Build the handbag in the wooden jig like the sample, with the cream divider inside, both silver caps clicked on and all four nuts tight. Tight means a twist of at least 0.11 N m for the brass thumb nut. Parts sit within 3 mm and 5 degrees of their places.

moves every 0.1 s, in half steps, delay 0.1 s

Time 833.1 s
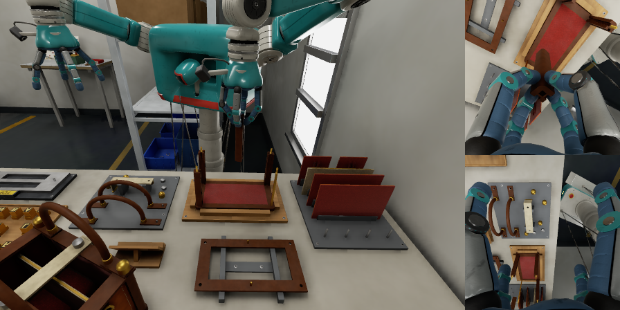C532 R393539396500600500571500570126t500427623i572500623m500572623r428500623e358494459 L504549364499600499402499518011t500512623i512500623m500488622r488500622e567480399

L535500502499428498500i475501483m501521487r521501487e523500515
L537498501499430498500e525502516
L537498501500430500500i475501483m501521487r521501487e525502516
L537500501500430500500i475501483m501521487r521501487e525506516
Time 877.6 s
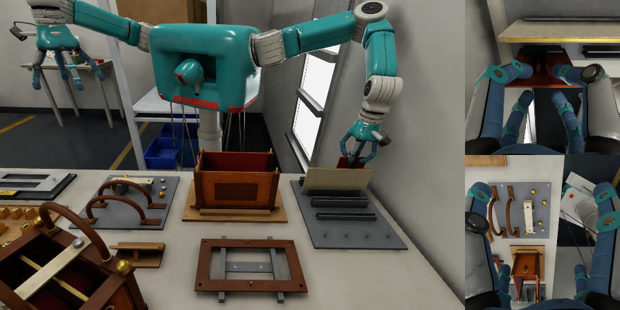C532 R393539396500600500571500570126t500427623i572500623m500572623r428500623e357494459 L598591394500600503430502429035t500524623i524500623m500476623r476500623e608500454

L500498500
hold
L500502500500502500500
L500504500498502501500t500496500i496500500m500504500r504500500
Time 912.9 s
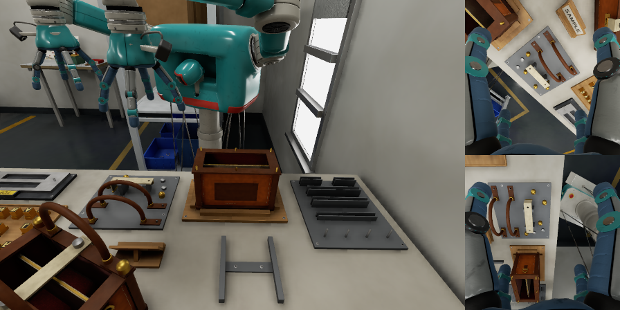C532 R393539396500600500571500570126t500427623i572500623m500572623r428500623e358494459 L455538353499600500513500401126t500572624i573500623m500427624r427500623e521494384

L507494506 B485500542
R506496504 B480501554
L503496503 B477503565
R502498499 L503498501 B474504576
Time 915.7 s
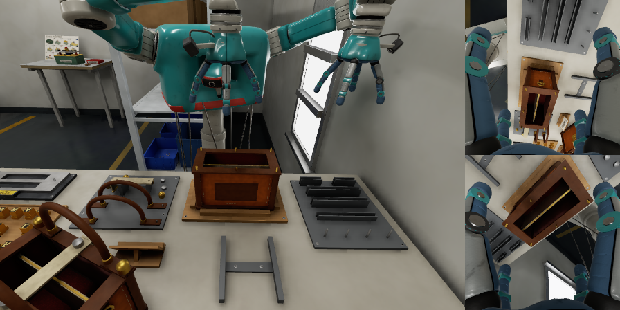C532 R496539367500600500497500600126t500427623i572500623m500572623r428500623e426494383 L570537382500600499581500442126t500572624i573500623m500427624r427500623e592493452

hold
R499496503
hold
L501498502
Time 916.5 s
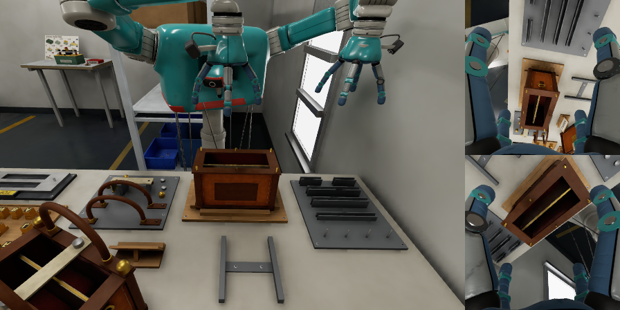C532 R496539368500600500497500600119t500433624i566500624m500566624r434500624e425495383 L571537384500600499582500443126t500572624i573500623m500427624r427500623e592493454

R431546509500522500500t500506500i489500500m500489500r510500500 L495500491
R427546517500522500500t500506500i489500500m500489500r511500500
R431544521500522500500t500505500i488500500m500488500r512500500 L502494510
R432546519500522500500t500506500i489500500m500489500r511500500e433512508 L505496509
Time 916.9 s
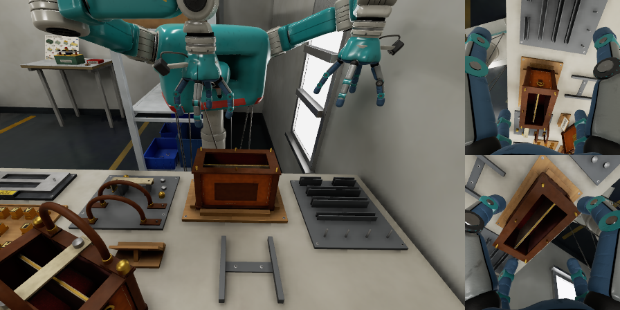C532 R481549370500600500513500599097t500443623i554500623m500554623r446500623e410498382 L569538382500600499581500441126t500572624i573500623m500427624r427500623e591493451

R432548513500522500500t500507500i489500500m500489500r511500500 L503498501500498500500
R430550513502522499500t500508500i489500500m500489500r512500500 L500498500
R430548518500522500500t500509500i495500500m500495500r505500500
R428548518500524500500t500509500i495500500m500495500r505500500
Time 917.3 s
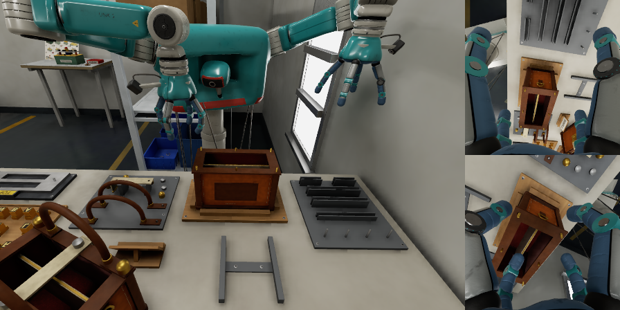C532 R466560373500600500530500595077t500451623i541500623m500541623r459500623e394502384 L570538382500600499582500442126t500572624i573500623m500427624r427500623e592493452

R432546517500522500500t500510500i497500500m500497500r503500500
R431548515501522502500t500506499i487500497m500487497r513500497 L501498502
R429548516501524502500t500502500i498500500m500498500r502500500
R429548516500524500500t500506499i492500498m500492498r508500498
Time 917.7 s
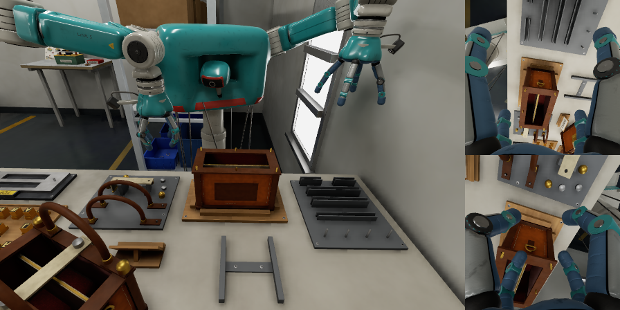C532 R450572376500600500546500589060t500462623i535500623m500535623r465500623e380506390 L570537382500600499582500442126t500572624i573500623m500427624r427500623e592493452

R427548517500522500500t500502500i504500501m500504501r495500501
R427548517500522500500
R431550515500522500500i505500501m500505501r495500501
R437552515500520500500
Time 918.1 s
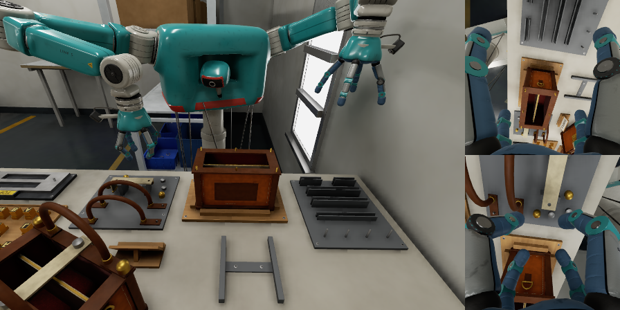C532 R434583380500600500561500579054t500465623i533500623m500533623r467500623e368508398 L570538382500600499582500442126t500572624i573500623m500427624r427500623e592493452

R447560513500516500500
R469568507500510500500e496516501
R486564503e508522488
R498548501500502500500
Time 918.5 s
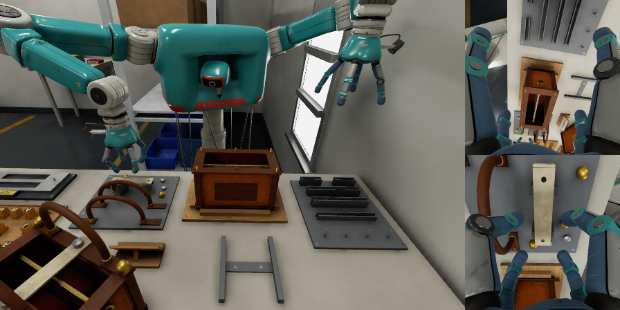C532 R423597383500600500570500571057t500465623i535500623m500535623r465500623e362511403 L570537383500600499582500442126t500572624i573500623m500427624r427500623e592493452

R499528503
hold
hold
hold
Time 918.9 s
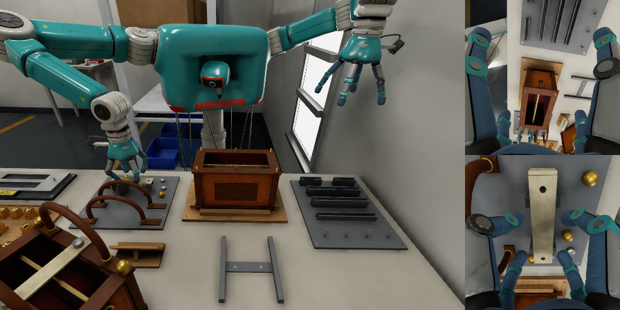C532 R423604383500600500571500570057t500465623i535500623m500535623r464500623e363514401 L570537382500600499582500442126t500572624i573500623m500427624r427500623e592493452

hold
hold
R501506502
R501516502499498503500
R499522503
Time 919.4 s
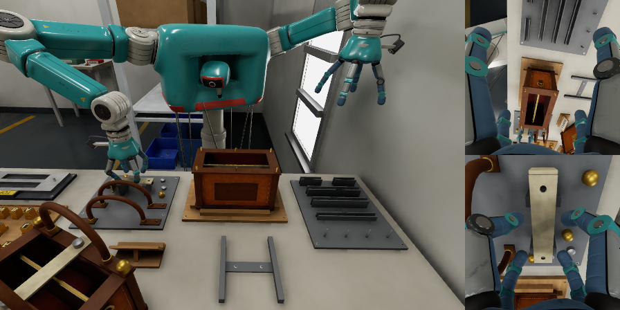C532 R423605383500600500571500570057t500465623i535500623m500535623r464500623e363515401 L570537382500600499582500442126t500572624i573500623m500427624r427500623e592493452

R498520501500500500500t500503500i496500500m500496500r504500500
R499510503t500504500i495500500m500495500r505500500
Rr505500500
Rt500504500i495500500m500495500r505500500
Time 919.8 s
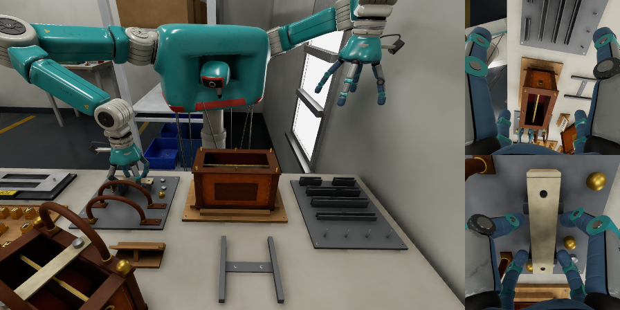C532 R423609383499600500570501571053t500467623i533500623m500533623r467500623e364517400 L570538382500600499582500442126t500572624i573500623m500427624r427500623e592493452

Rt500504500i495500500m500495500r505500500
Rt500504500i495500500m500495500r505500500
Rt500504500i495500500m500495500r505500500
Rt500504500i498500500m500499500r501500500
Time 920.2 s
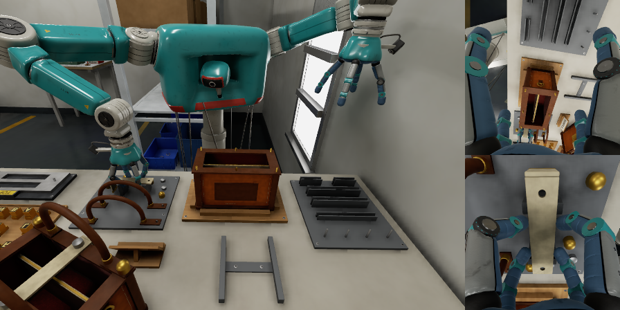C532 R423609383499600500570500571044t500471623i528500623m500528623r472500623e364517400 L570538382500600499582500442126t500572624i573500623m500427624r427500623e592493452

Rt500502499i495500498m500495498r506500498
Rt500507497i487500495m500487495r513500495
Rt500512495i480500491m500480491r520500491
Rt500513495m500480492r520500492
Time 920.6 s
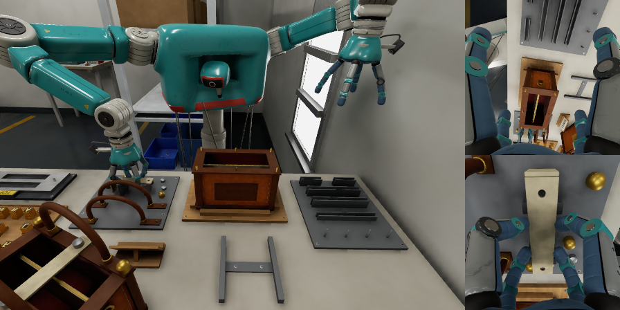C532 R423609383499600500570501571040t500473623i526500623m500527623r473500623e364517400 L570538382500600499582500442126t500572624i573500623m500427624r427500623e592493452

R500496500m500482493
R500486500i483500493
R501472502500502500500
R511450502500508500500
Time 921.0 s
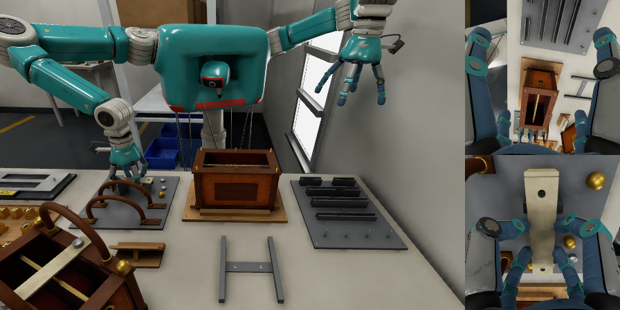C532 R423608383499600500570501571038t500474622i525500622m500525622r475500622e364517400 L570538382500600499582500442126t500572624i573500623m500427624r427500623e592493452

R525434499500514500500
R548432497500528500500
R571436497500540500500
R584442496500548500500
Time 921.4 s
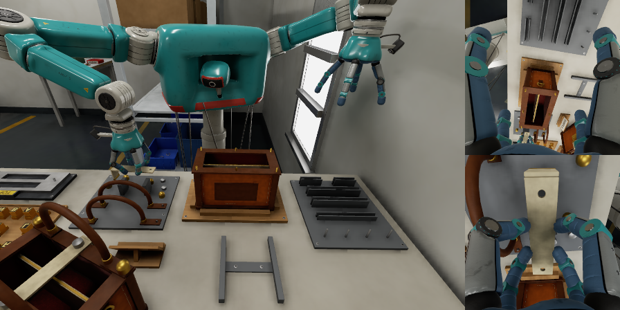C532 R429596382499600500579501561038t500474622i525500622m500525622r475500623e366512399 L570537382500600499582500442126t500572624i573500623m500427624r427500623e592493452

R590448494500550500500e565494452
R590450496500552500500e572492454
R590450496500552500500e576488459
R590450496500552500500
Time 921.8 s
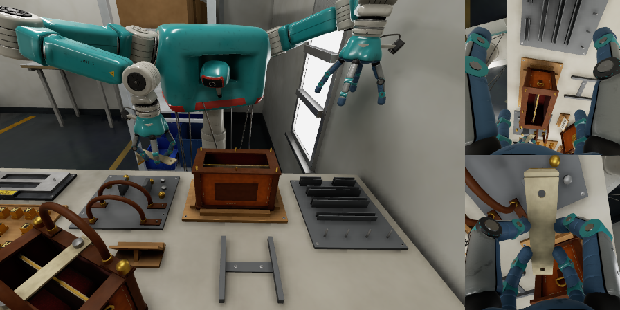C532 R449584381499600500596501528038t500474622i525500622m500525622r475500622e380511389 L570537382500600499582500442126t500572624i573500623m500427624r427500623e592493452

R592450495499552498500
R590452494499552498500 L499496503
R588452495500552500500
R578458497500546500500
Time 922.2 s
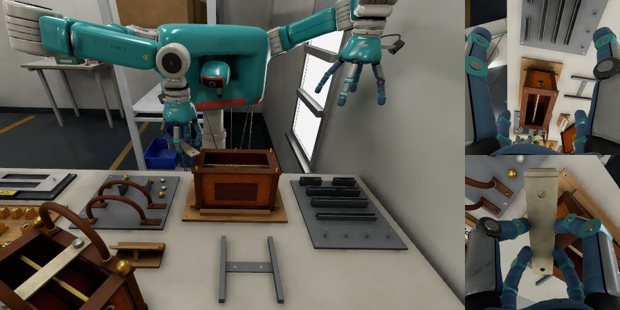C532 R469574379499600500599501489038t500474622i525500622m500525622r475500622e398508382 L570538382500600499582500442126t500572624i573500623m500427624r427500623e592493452

R565468497499538498500
R552482497499532498500
R552492497499530498500e552494497
R567498496500538500500e566498499
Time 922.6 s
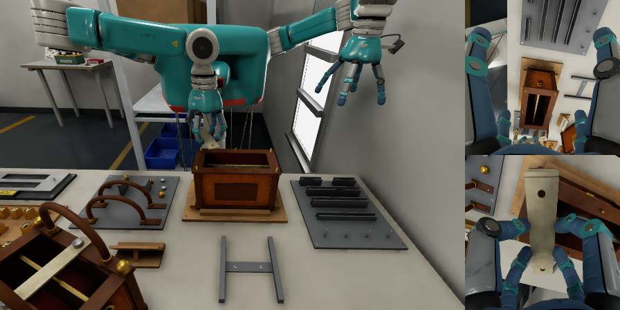C532 R484567378500600500591500459038t500474622i525500622m500525622r475500622e412506380 L570537382500600499582500442126t500572624i573500623m500427624r427500623e592493452

R580498496500544500500e582502501
R570506497500540500500e570506504
R549512499499528498500
R523518500499514498500
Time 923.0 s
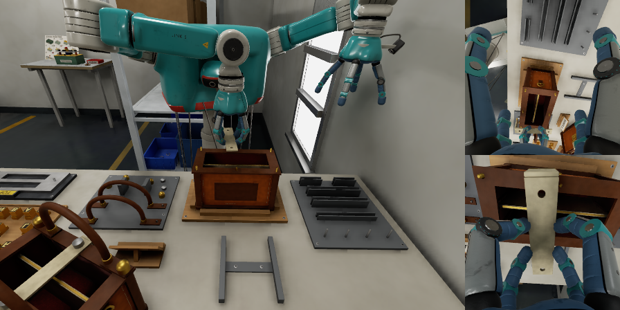C532 R500568377499600500575501434038t500474622i525500622m500525622r475500622e428506380 L571538382500600499582500442126t500572624i573500623m500427624r427500623e592493452

R507518502 L496496501
R501510502
R499502503500500500500
hold
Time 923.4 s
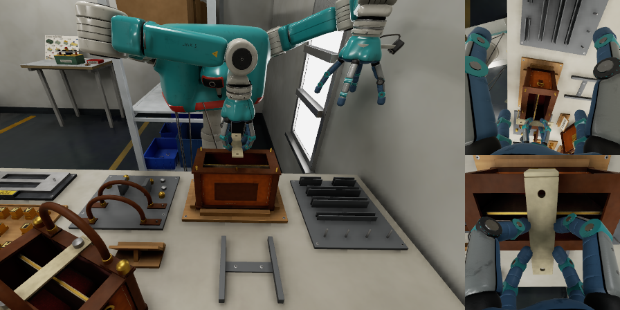C532 R503572376500600500571500429038t500474622i525500622m500525622r475500622e432509380 L570538382500600499582500442126t500572624i573500623m500427624r427500623e592493452

hold
R498502501
R500508500501502502500
R500512500
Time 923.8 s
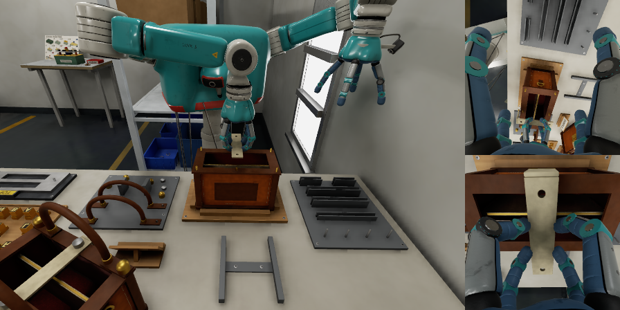C532 R503573376500600500570500429038t500474622i525500622m500525622r475500622e432509380 L570537382500600499582500442126t500572624i573500623m500427624r427500623e592493452

R499512503
R499512503
R499514503
R498514501
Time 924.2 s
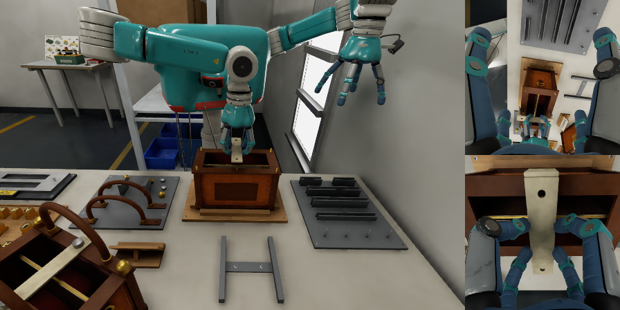C532 R503576376499600501570501428038t500474622i525500622m500525622r475500622e432511380 L570537382500600499582500442126t500572624i573500623m500427624r427500623e592493452

R498512501
R501512502
R501514502
R499514503
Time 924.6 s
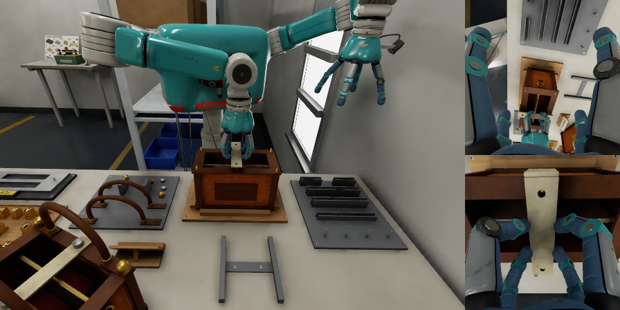C532 R503580376499600501570501428038t500474622i525500622m500525622r475500622e433513380 L570537382500600499582500442126t500572624i573500623m500427624r427500623e592493452

R499512503
R499510503
R498508501
R498504501
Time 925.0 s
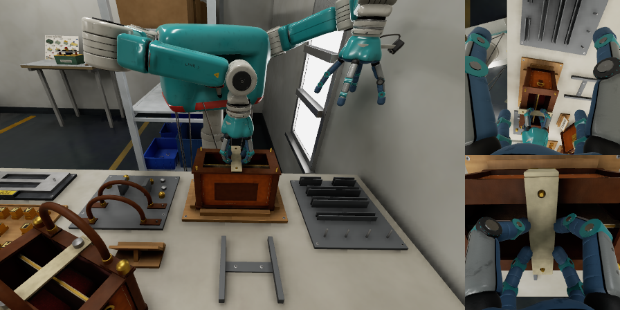C532 R503583376499600501570501428038t500474622i525500622m500525622r475500622e433515379 L570537382500600499582500442126t500572624i573500623m500427624r427500623e592493452

hold
hold
Rt500506498i491500497m499491497r510500497
Rt500499500i499500500m500499500r501500500
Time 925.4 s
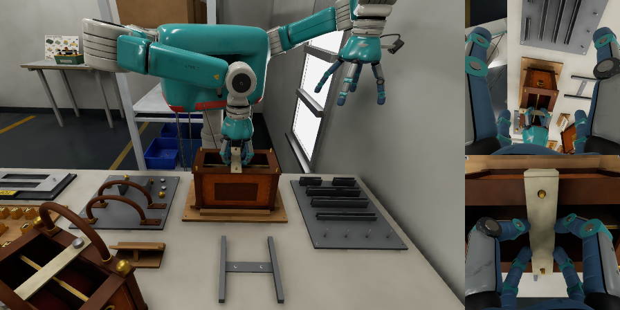C532 R503584376499600500570501428038t500474622i525500622m500525622r475500622e433515379 L570537382500600499582500442126t500572624i573500623m500427624r427500623e592493452

Rt500498500i501500500m500501500r499500500
Rt500497500i502500500m500502500r498500500
Rt500497500i503500500m500503500r497500500
Rt500493500i508500500m500508500r492500500
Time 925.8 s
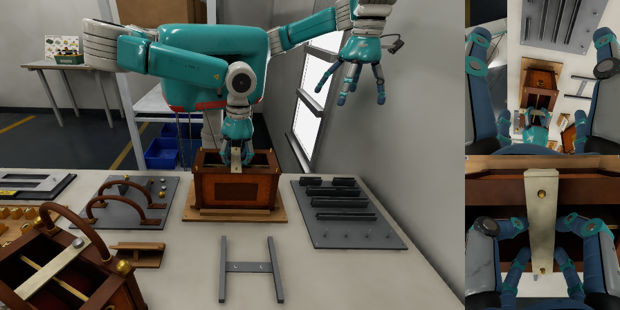C532 R503584376499600501570501428043t500471622i527500623m500528623r472500623e433515379 L570537382500600499582500442126t500572624i573500623m500427624r427500623e592493452

Rt500493500i509500500m500509500r491500500
Rt500496500i507500500m500507500r493500500
Rm500503500r497500500
Rt500500501
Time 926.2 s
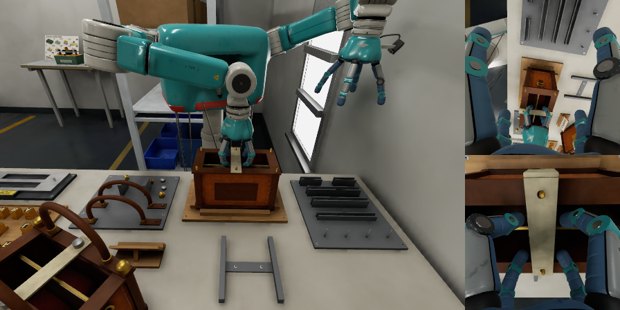C532 R503584376499600501570501428057t500465622i535500623m500535623r465500623e433516379 L570537382500600499582500442126t500572624i573500623m500427624r427500623e592493452

R501490502
R501476502
R491466504498498501500t500507500i492500500m500492500r508500500
R477462507498496501500t500512500i489500500m500489500r512500500e474472499
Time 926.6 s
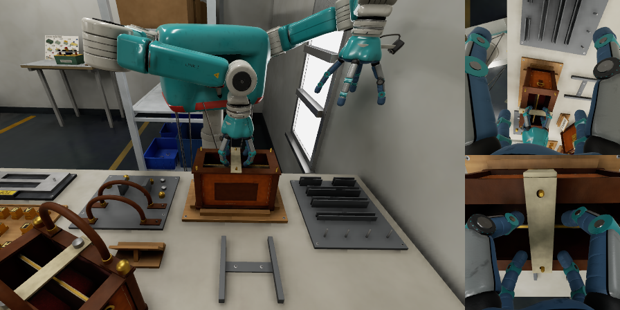C532 R503582376499600501570501428058t500465623i536500623m500536623r464500623e433514379 L570537382500600499582500442126t500572624i573500623m500427624r427500623e592493452

R453468511500494500500t500512500i489500500m500489500r512500500e456472497
R425480515500492500500t500505500i491500500r505500500
R404488517499490498500t500504500i496500500m500496500r505500500
R396490518500490500500t500501500i500500501m500499500r501500500
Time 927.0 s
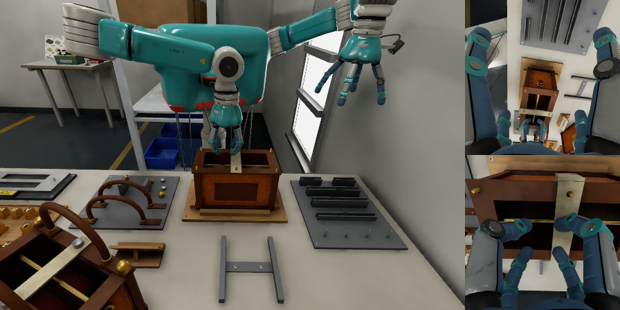C532 R493576378499600500573501432036t500476623i525500623m500526623r475500623e422509379 L570538382500600499582500442126t500572624i573500623m500427624r427500623e592493452

R404494519500490500500t500506498i496500498m500495498r507500498
R420498515500490500500t500501500i498500500m500498500r502500500
R432508513501492502500t500504498i494500498m500494498r506500498 L501498502
R438526512501494502500t500508497i488500496m500489496r511500495
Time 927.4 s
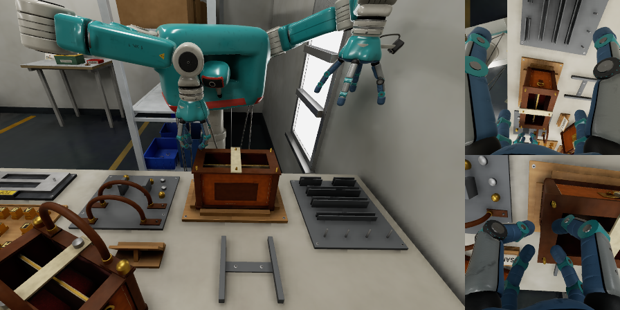C532 R472575382500600499578500438029t500480622i522500622m500522622r479500622e401507381 L570537382500600499582500442126t500572624i573500623m500427624r427500623e592493452

R442552511500494500500t500499501i500500501m500500501r499500501e456516512
R446576510500494500500
R448588509500496500500
R448592509500496500500r497500501
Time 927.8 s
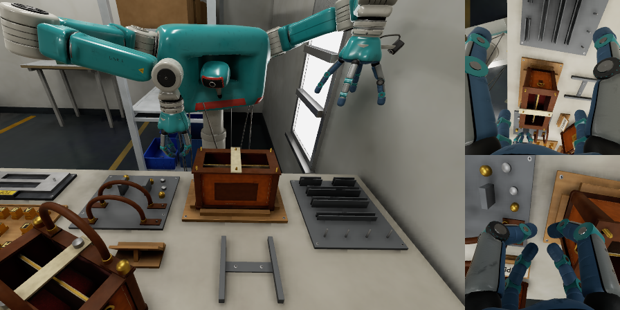C532 R459586384499600500581500441024t500481623i518500622m500518622r482500622e391511384 L570538382500600499582500442126t500572624i573500623m500427624r427500623e592494452

R450590510500494500500t500499500
R457582510
R464566507500498500500
R474542505500498500500
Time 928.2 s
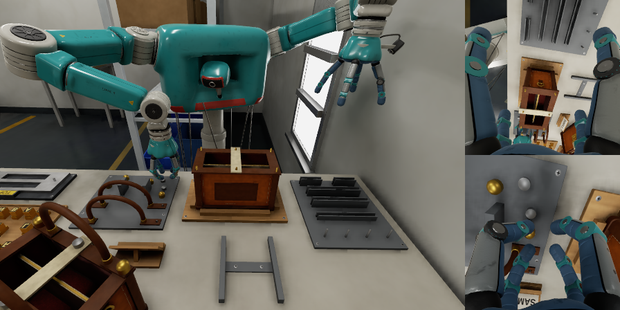C532 R449607386499600500583501444029t500478623i521500623m500521623r479500623e384521386 L570537382500600499582500442126t500572624i573500623m500427624r427500623e592494452

R486522503500498500500
hold
hold
hold
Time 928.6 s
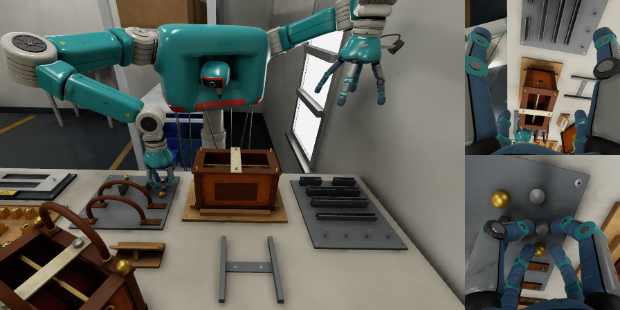C532 R445613386499600500584501445029t500478623i521500623m500521623r479500623e382525387 L570537382500600499582500442126t500572624i573500623m500427624r427500623e592494452

hold
R499508503
R497518503499500498500
R499522503
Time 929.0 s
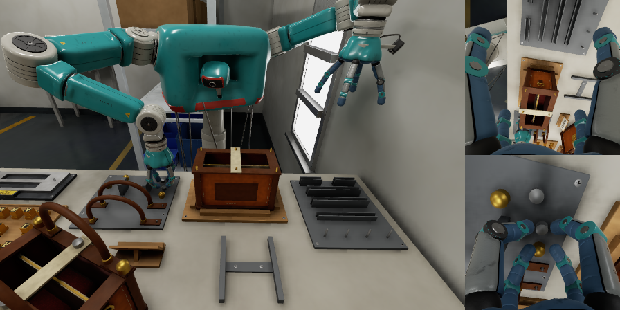C532 R445614386499600500584501445029t500478623i521500623m500521623r479500623e382525387 L570537382500600499582500442126t500572624i573500623m500427624r427500623e592494452

R498520501e509508496
R499510503
R501500502
hold
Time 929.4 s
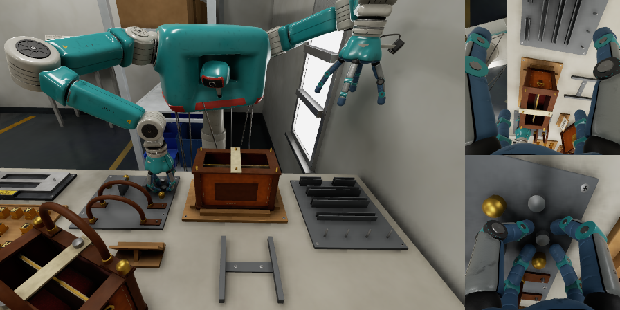C532 R445618386500600500584500445029t500478623i521500623m500521623r479500623e383527386 L570537382500600499582500442126t500572624i573500623m500427624r427500623e592493452

Rt500505500i496500500m500496500r504500500
Ri495500500m500495500r505500500
Rt500505500i495500500
Rt500506500i495500500m500495500r505500500
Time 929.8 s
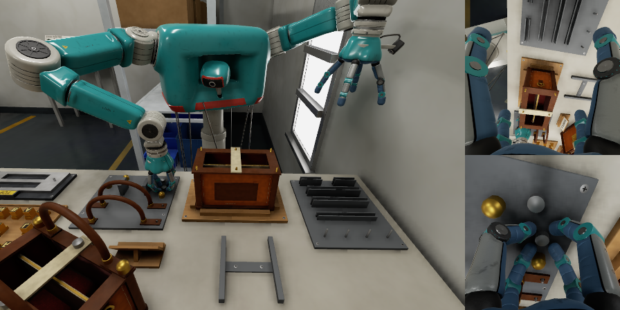C532 R445619387500600500584500445022t500482623i518500623m500518623r482500623e383527386 L570538382500600499582500442126t500572624i573500623m500427624r427500623e592493452

Rt500505500i495500500m500495500r505500500
Rt500505500i495500500m500495500r505500500
Rt500506500i494500500m500495500r505500500
Rt500501500i494500500m500499500r501500500
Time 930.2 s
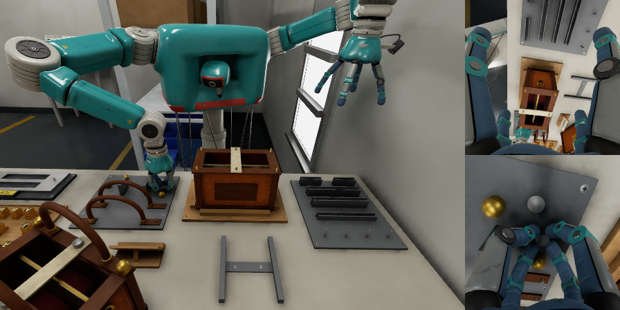C532 R445619387500600500584500445014t500487624i513500624m500514624r486500624e383527386 L570538382500600499582500442126t500572624i573500623m500427624r427500623e592493452

Rt500503498i496500498m500495498r505500498
Rt500506495i491500494m500489494r510500494
Rt500510494i487500491m500485491r515500491
hold
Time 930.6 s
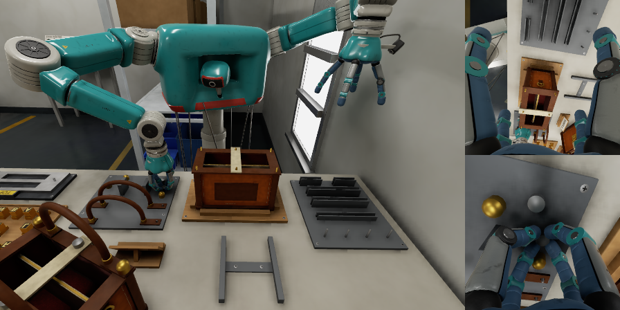C532 R445619386500600500584500445012t500488623i512500623m500513623r487500623e383527386 L570538382500600499582500442126t500572624i573500623m500427624r427500623e592493452

R500496500m500486493r513500493
R500486500m500487493
R500472500
R504454500
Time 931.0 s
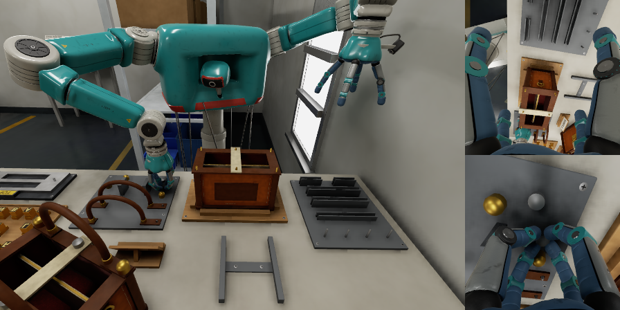C532 R445617386500600500584500445011t500489623i512500623m500513623r487500623e383527386 L570538382500600499582500442126t500572624i573500623m500427624r427500623e592493452

R514438497
R529428491
R546420485
R552418480
